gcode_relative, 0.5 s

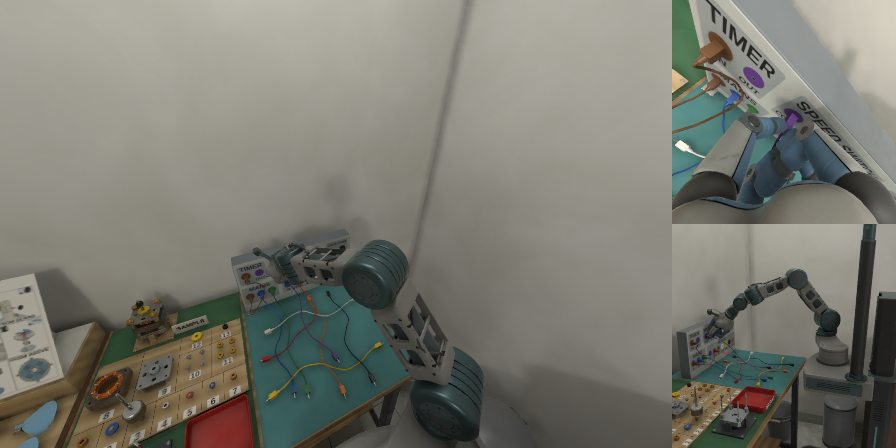R 684 55 183, 69 2 -72, 3 -100 0, 0, tips 0 -9 157, -23 0 94, 0 10 156, 17 0 122. Base. Camera 17 126 761, 79 -35 -51, -41 -91 0

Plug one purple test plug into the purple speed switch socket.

G91 G1 X0.1 Y0.0 Z0.3 A0.0 B0.0 C0.0 S23.2
M100 (thumb) 0.0 -28.6 3.4
M100 (middle) 0.0 26.8 7.7
M100 (base) 0.7 0.0 0.0
